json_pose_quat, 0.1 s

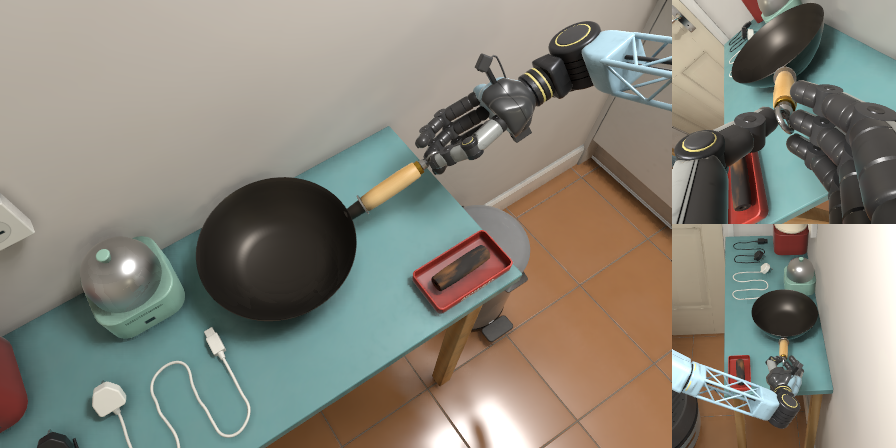R 754 104 133, -39 85 -35, 82 14 -56, 9, tips 0 -17 176, 30 14 178, 0 15 178, -30 14 178. Base. Camera 189 244 894, 50 5 -86, -3 -100 -7
{"arm": {"position": [0.754, 0.104, 0.133], "rotation": [0.553, -0.639, -0.515, -0.141], "gripper": 0.009, "thumb": [0.000, -0.017, 0.176], "index": [0.030, 0.014, 0.178], "middle": [0.000, 0.015, 0.178], "ring": [-0.030, 0.014, 0.178]}, "base": [0.000, 0.000, 0.000]}

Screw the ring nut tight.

{"arm": {"position": [0.754, 0.105, 0.132], "rotation": [0.572, -0.736, -0.362, -0.021], "gripper": 0.008, "thumb": [0.000, -0.017, 0.175]}}
